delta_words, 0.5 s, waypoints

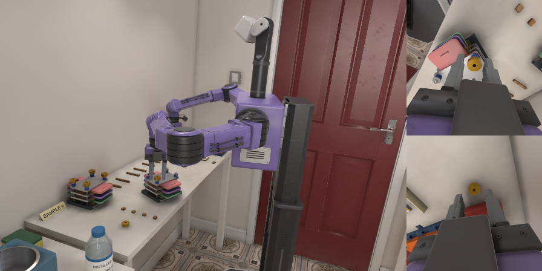R -149 511 1663, 0 100 0, -81 -1 59, 40. L -146 461 1045, 0 100 0, -100 0 -8, 36. Base. Camera 566, 2 27 96, 100 -6 0

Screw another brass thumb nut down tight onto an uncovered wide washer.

R right 0 L left 3 up 29 near 8 ccw 5 open 4 B500500500
